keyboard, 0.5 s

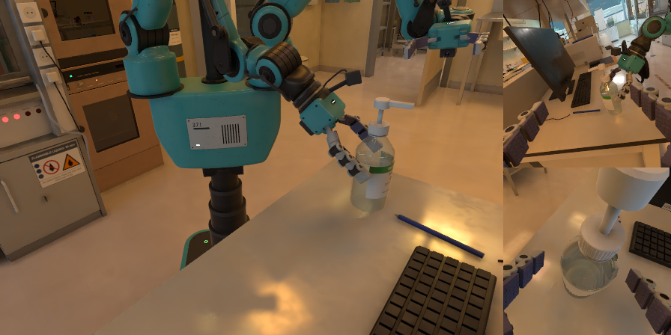R 213 304 543, 66 67 -34, -46 1 -89, 116. L 386 141 717, -55 11 -83, -82 13 56, 116. Camera 393, -2 48 87, 100 5 0

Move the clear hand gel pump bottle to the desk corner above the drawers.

R> a54 r52 w28 i2 j4
